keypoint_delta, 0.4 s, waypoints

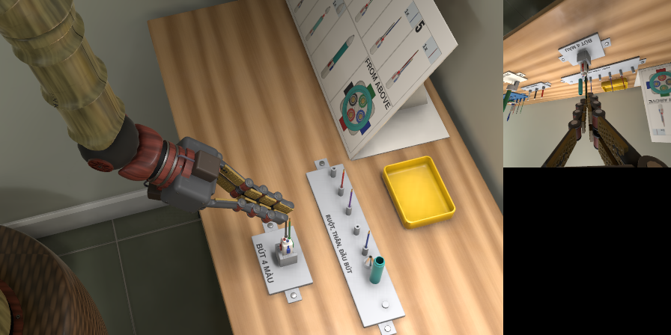R 5 974 546, 81 58 -9, 11 0 99, 1. Base. Camera 1127, -3 84 54, 100 3 0

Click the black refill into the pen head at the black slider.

R500504501501499504500499495 B500500500
